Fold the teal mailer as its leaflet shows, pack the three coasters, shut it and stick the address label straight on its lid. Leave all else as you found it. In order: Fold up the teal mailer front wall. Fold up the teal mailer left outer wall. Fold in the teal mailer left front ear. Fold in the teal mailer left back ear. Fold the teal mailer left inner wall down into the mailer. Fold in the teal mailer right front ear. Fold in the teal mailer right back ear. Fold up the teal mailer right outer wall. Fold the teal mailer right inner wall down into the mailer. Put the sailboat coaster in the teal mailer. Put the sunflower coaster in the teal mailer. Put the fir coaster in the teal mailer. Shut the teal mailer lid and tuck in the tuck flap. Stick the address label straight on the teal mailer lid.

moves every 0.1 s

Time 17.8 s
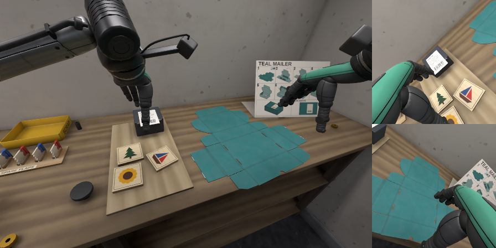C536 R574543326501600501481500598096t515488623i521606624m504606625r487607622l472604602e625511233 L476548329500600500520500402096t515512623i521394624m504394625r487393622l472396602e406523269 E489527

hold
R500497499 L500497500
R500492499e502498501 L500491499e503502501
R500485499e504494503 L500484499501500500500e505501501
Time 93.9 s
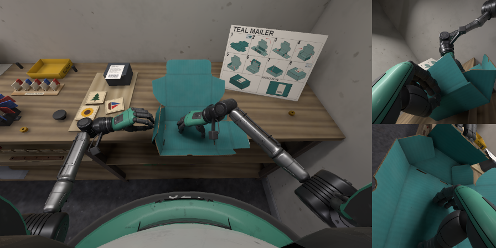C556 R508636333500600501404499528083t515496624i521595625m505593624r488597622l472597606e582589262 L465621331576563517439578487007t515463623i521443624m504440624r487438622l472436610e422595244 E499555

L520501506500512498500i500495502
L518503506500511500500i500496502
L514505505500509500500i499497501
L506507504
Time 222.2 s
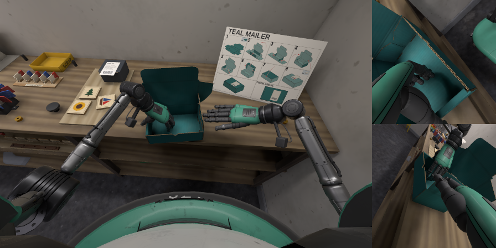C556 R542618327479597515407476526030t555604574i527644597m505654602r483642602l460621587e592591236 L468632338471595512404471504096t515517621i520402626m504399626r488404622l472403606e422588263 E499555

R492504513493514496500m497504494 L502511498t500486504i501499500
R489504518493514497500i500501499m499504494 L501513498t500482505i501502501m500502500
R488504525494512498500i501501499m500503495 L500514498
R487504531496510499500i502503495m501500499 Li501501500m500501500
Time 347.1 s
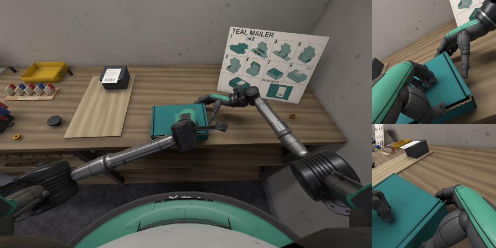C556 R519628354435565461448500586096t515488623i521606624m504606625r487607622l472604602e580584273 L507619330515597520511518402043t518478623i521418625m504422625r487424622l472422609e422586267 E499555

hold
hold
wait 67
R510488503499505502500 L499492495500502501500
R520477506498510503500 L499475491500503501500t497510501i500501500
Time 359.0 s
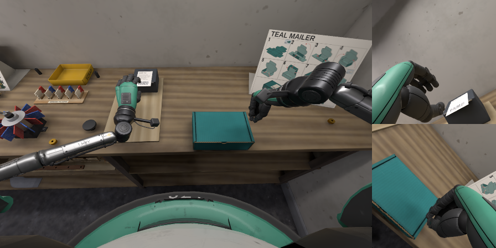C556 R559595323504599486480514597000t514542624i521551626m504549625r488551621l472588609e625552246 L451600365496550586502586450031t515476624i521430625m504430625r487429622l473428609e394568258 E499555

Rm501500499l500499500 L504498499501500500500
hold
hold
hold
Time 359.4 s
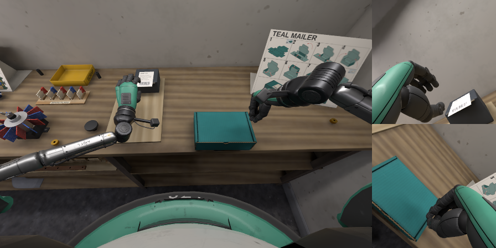C556 R559596323503599486480514597000t515541624i521551626m505550624r488551621l472587609e623552247 L450600365496549587501587451031t515476624i521430625m504430625r487429622l473428609e392568259 E499555

hold
hold
hold
hold
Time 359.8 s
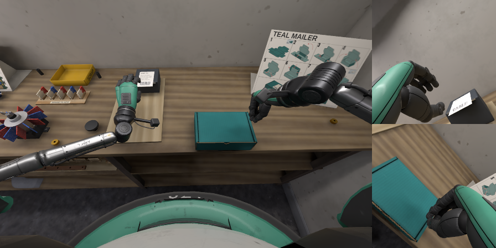C556 R559595323503599486480514597000t515541624i521551626m505550624r488551621l472587609e624552247 L451600365496550587502587450031t515476624i521430625m504430625r487429622l473428609e393568259 E499555

hold
hold
L499515511
L498529522
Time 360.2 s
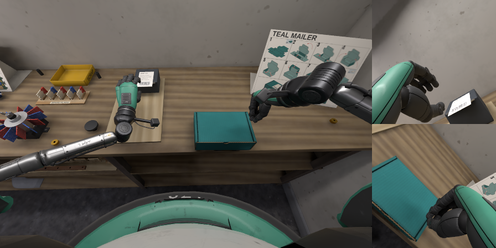C556 R559595323503599487480514597000t515541624i521551626m505550624r488551621l472587609e624552247 L450602367496549587502587451031t515476624i521430625m504430625r487429622l473428609e393569260 E499555

Ri500497499 L500534528500499500500
L500529527
L500522524
L499514521
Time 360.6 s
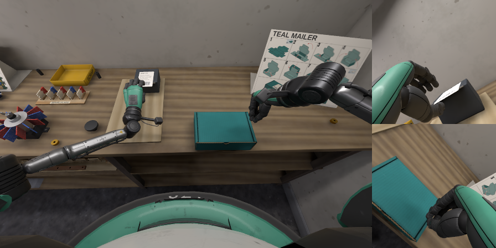C556 R559596323503599486480514597000t515541624i522551626m505550624r488551621l472587609e624552246 L450614377495549587502587451031t515476624i521430625m504430625r487429622l473428609e403575265 E499555

Rt501503499i499497499 L499507519
L499504518
L499503517
L499501515
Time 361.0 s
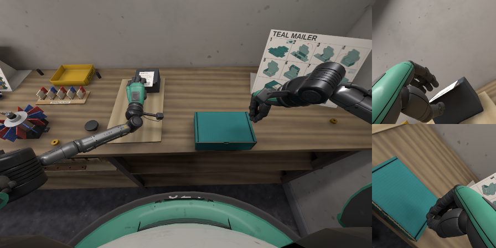C556 R559595323503599486480514597000t515542624i521551626m505550624r488551621l472587609e624552247 L450617385495549587502587451031t515476624i521430625m504430625r487429622l473428609e409576270 E499555

Rt500502499i500497499 L500501509
hold
hold
L499499499t500497500i500502500m500502500r500503500l500503500
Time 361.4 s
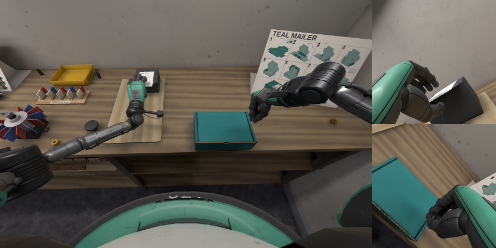C556 R559596323503599486480514597000t515541623i521551626m505550624r488551621l472587609e624552247 L449617388495550587502587450031t515476624i521430625m504430625r487429622l473428609e410576271 E499555

Lt500495500i500504500m500504500r500505500l500505500
Lt500495500m500504500r500505500l500505500
Lt500495500i500504500m500504500r500505500l500505500
Lt500496500i500504500m500504500r500505500l500505500
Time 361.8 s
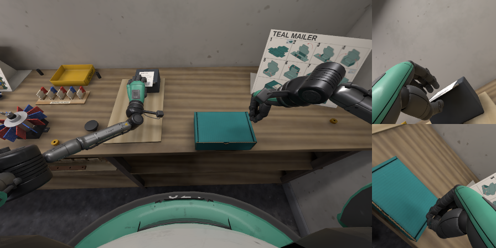C556 R559596323503599486480514597000t515541623i521551626m505550624r488551621l472587609e624552247 L449617387495550587502587450021t515470624i521434625m504434625r487435622l473433609e410576271 E499555

Lt500496500i500504500m500504500r500505500l500505500
Rt501503499 Lt500496500i500504500m500504500r500505500l500505500
Lt500496500i500504500m500504500r500505500l500505500
Lt500496500i500504500m500504500r500505500l500505500
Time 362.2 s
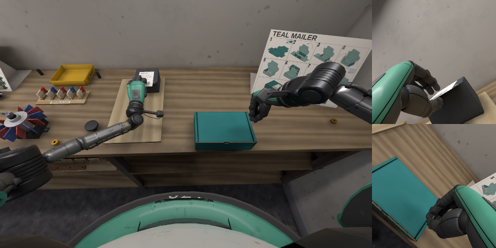C556 R559595323503599486480514597000t515541623i521551626m505550624r488551621l472587609e624552247 L449617387495550587502587450011t515466625i521439625m504439625r487441622l473439609e410576271 E499555

Lt500495500i500504500m500504500r500505500l500505500
Lt499495500i500504500m500504500r500505500l500505500
Lt499495500i500504500m500505500r500505500l500505500
Lt500495500i500505500m500505500l500503500
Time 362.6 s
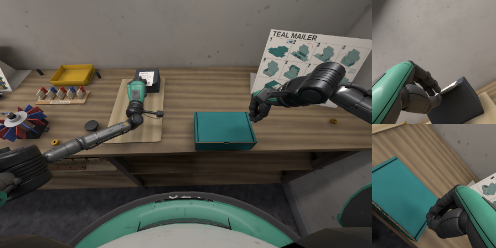C556 R559596323503599486480514597000t515541623i521551626m505550624r488551621l472587609e624552247 L449617387495550587502587450001t515461625i521444625m504444625r487447622l473446609e410576271 E499555

Lt500499500i500505500m500505500r500501500
Lt500496499i500501500m500500499r500502499l500502500
Lt501490496i499502498m500501498
Lt502484494i499504497m500502498r501502499
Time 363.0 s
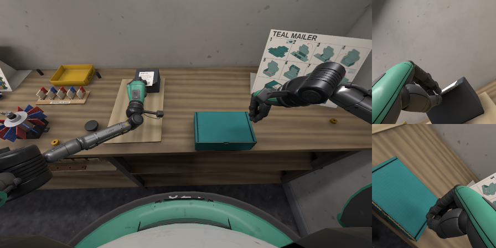C556 R559596323503599486480514597000t515541623i521551626m505550624r488551621l472587609e624552247 L449617387495550587502587451000t515460625i521446626m504446625r487448622l473448609e410576271 E499555

Lt502484494i499506497m500503499r501503499
Rt500502499 Lm500504499
Lt501486495i500507498
hold
hold
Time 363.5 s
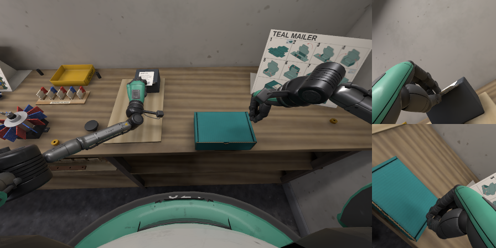C556 R559596323503599486480514597000t515541623i521551625m505549624r488551621l472587609e624552247 L449617388495549587502587451000t515458624i521446625m504446625r487448622l473449609e410576271 E499555

hold
L500495500e496496502
L500488499
L500483499
Rt501503500 L500481497
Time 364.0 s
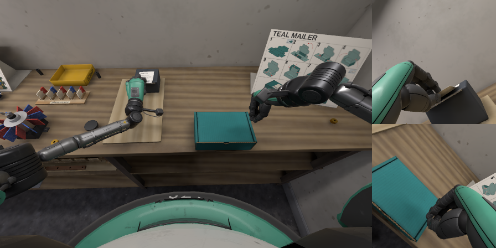C556 R559595323503599486480514597000t515541623i521551625m505549624r488551621l472587609e624552246 L449613387495550587502587450000t515457624i521446625m504446625r488450622l473449609e408574271 E499555

L500477496
L501474495502500500500
L501471494503500500500
L500469492504500500500
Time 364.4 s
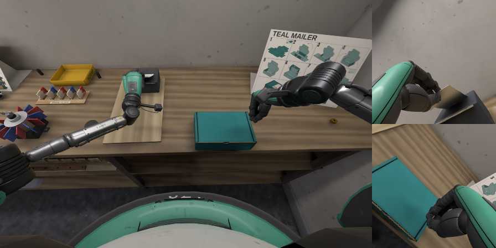C556 R559595323503599486480514597000t515541624i521551626m505550624r488551621l472587609e624552247 L450603385495548588502588452000t515457624i521446625m504446625r488451621l473449609e403572269 E499555

L500466487506500500500
L501467481506500501500t501488495i499507497m501505497e484490492
L506472477505501502500
Rt500502499 L512480475503502503500
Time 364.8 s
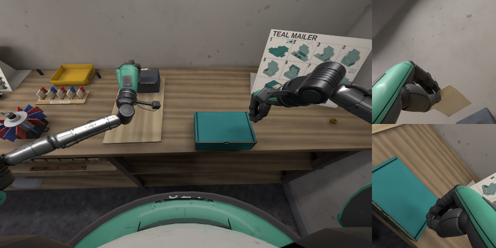C556 R559595323503599486480514597000t515541624i521551626m505550624r488551621l472587609e624552247 L451589379495541591501591459000t515457624i521446625m504446625r488451621l473449609e397568266 E499555

L523487471502503503500
L532489468502504504500
L541491467502504504500
L546493467501503503500t500489496m500504498e510510502
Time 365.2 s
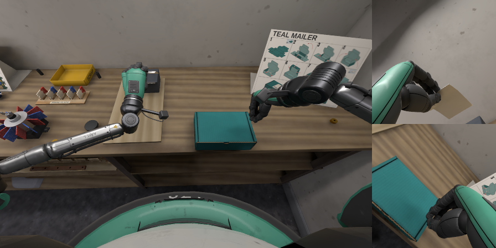C556 R559595323503599486480514597000t515541624i521551626m505550624r488551621l472587609e624552247 L463585366497539592494592461000t515457624i521446625m505446625r488451621l473449609e396569263 E499555

L548494468501502503500e516513505
L549496469501502503500e519515505
L549498469501503502500e523518505
L546499472500503502500e524517504
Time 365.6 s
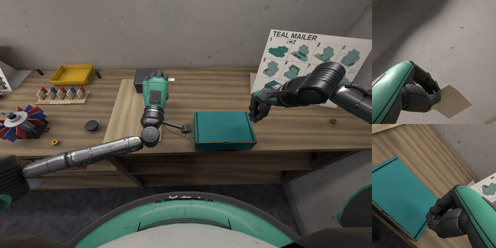C556 R559596323503599486480514597000t515541624i521551626m505550624r488551621l472587609e624552247 L483583353498537593489592463000t515457624i521446625m504446625r488451621l473449609e403575265 E499555

L530500482e517512503
L512499493
Rt501503499
hold
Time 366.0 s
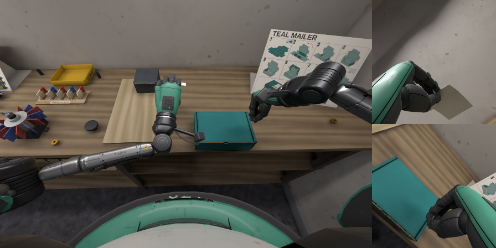C556 R559595323503599486480514597000t515541624i521551626m505550624r488551621l472587609e624552247 L491583348499538593487592462000t515457624i521446625m504446625r488451621l473449609e408578266 E499555

hold
hold
L499500500
hold
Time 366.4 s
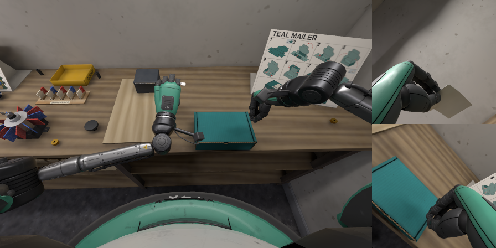C556 R559595323503599486480514597000t515541624i521551626m505550624r488551621l472587609e624552247 L490583349499538593488592462000t515457624i521446625m504446625r488451621l473449609e408578266 E499555

Rt500502499
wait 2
B499499500
B497494500
B495487500
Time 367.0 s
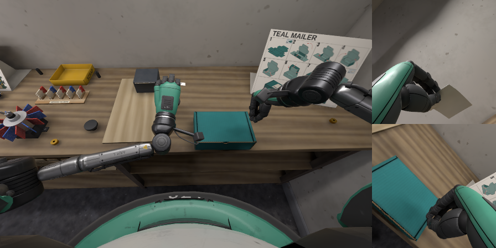C556 R559595323504599486480514597000t515541623i521551626m505550624r488551621l472587609e624552246 L491583349499538593488592462000t515457624i521446625m504446625r488451621l473449609e408578265 E499555

Rt501503500 B492479500
B489472499
B486466499
B484462499
